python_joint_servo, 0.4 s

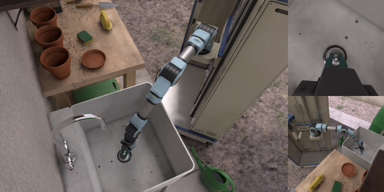R joints 13 82 -5 53 12 24 -6, 901 -338 576, 35 -9 -93, -28 -96 -1, 19. Torso joints 594. Camera 1269 -147 1926, -51 -15 -85, -37 93 6
arm.servo_j([0.232, 1.438, -0.095, 0.928, 0.202, 0.414, -0.113])
arm.gripper.move(0.019)
torso.move(0.594)

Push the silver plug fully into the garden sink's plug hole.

arm.servo_j([0.234, 1.493, -0.095, 0.886, 0.201, 0.418, -0.111])
arm.gripper.move(0.000)
torso.move(0.593)
